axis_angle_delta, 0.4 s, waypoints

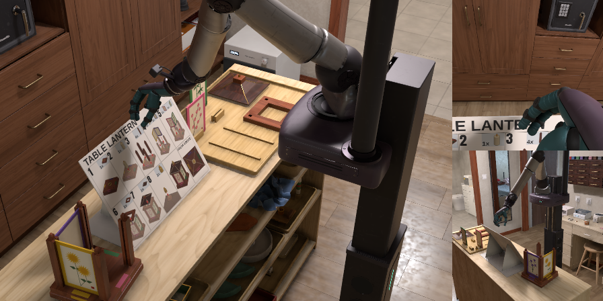R 575 124 1153, 19 46 -87, 92 -38 0, 28, tips 15 25 124, 23 68 125, 7 69 125, -10 40 66, -22 39 60. Base. Camera -347 1300 2148, 39 -70 -60, -88 -48 0

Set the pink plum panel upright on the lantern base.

position: 0.0 0.0 0.0; gripper: 2.8; thumb: 0.0 0.0 0.0; ring: 0.0 0.0 0.0; little: 0.1 0.0 0.0
base: -0.1 -11.2 -0.1
